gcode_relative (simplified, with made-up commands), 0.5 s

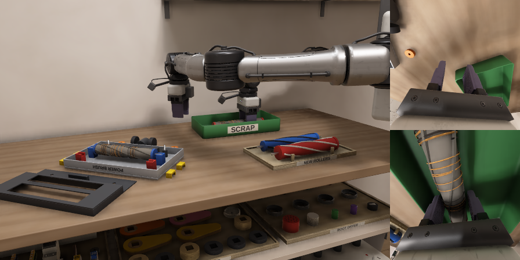R 538 37 32, 0 0 -100, 82 -57 0, 51. L 670 268 99, 1 -1 -100, 36 -93 1, 39. Base. Camera -126 1090 352, 64 -72 -27, -75 -66 -3

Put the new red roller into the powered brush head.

T1 G91 G1 X-17.8 Y5.2 Z45.7 A0.0 B0.0 C0.5 S61.7
